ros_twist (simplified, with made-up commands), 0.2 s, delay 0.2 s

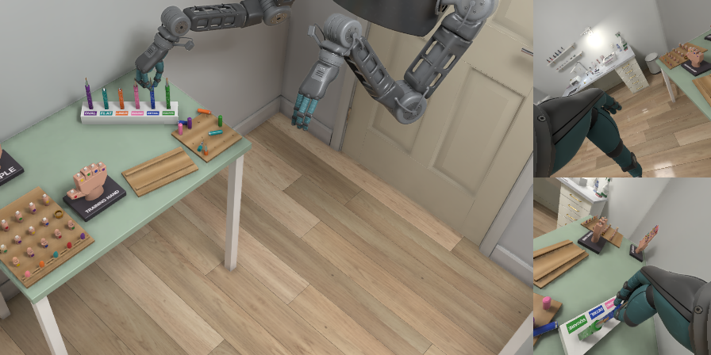R 413 -563 897, 1 0 -100, 93 -38 1, 5, tips 16 36 124, 24 55 125, 6 56 125, -10 43 56. L 459 -3 1138, 0 0 -100, -100 0 0, 96, tips 15 12 123, 21 -106 124, 4 -106 125, -13 -107 122. Base. Camera 1612 474 2301, -58 -29 -76, -52 85 7

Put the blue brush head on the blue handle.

right_twist: {linear: {x: 0.000, y: 0.000, z: 0.000}, angular: {x: 0.00, y: 0.00, z: 0.00}}
right_gripper: {position: 0.000}
right_thumb: {thumb_x: 0.000, thumb_y: 0.000, thumb_z: 0.000}
right_index: {index_x: 0.000, index_y: 0.000, index_z: 0.000}
right_middle: {middle_x: 0.000, middle_y: 0.000, middle_z: 0.000}
right_ring: {ring_x: 0.000, ring_y: 0.000, ring_z: 0.000}
left_twist: {linear: {x: 0.000, y: 0.000, z: 0.000}, angular: {x: 0.00, y: 0.00, z: 0.00}}
left_gripper: {position: 0.096}
left_thumb: {thumb_x: 0.000, thumb_y: 0.000, thumb_z: 0.000}
left_index: {index_x: 0.000, index_y: 0.000, index_z: 0.000}
left_middle: {middle_x: 0.000, middle_y: 0.000, middle_z: 0.000}
left_ring: {ring_x: 0.000, ring_y: 0.000, ring_z: 0.000}
cmd_vel: {linear: {x: 0.000, y: 0.000}, angular: {z: 0.00}}
